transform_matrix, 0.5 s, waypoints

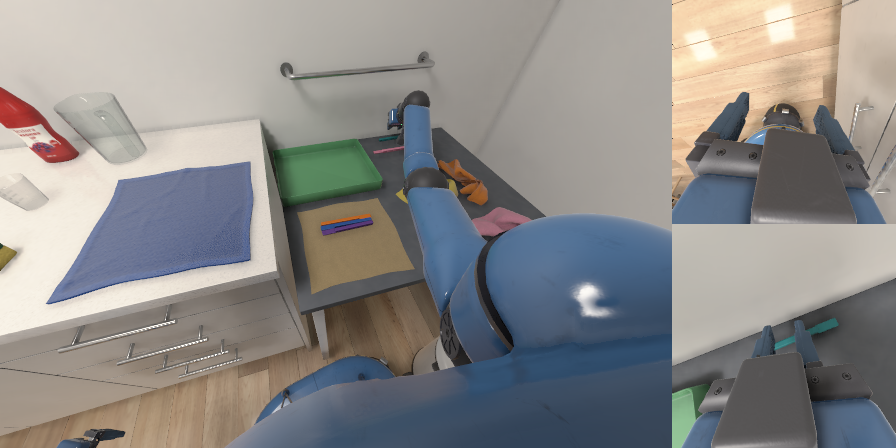R 806 -620 842, 70 -28 -66, -38 -93 -1, 31. L 251 515 505, 0 0 -100, 85 -53 0, 94. Base. Head -25 50. Camera 100 -32 1278, 58 -27 -77, -42 -91 0
right matrix: 0.611 -0.375 0.697 0.806 -0.253 -0.927 -0.277 -0.620 0.750 -0.007 -0.661 0.842; gripper: 0.031
left matrix: 0.531 0.848 0.000 0.251 0.848 -0.531 0.000 0.515 0.000 0.000 -1.000 0.505; gripper: 0.094
base: 0.000 0.000 0.000
head: -0.435 0.871

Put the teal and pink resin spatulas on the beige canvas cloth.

right matrix: 0.568 -0.375 0.732 0.816 -0.233 -0.927 -0.294 -0.624 0.789 -0.004 -0.614 0.825
left matrix: 0.530 0.848 0.000 0.251 0.848 -0.530 0.001 0.515 0.000 0.000 -1.000 0.505
head: -0.432 0.873
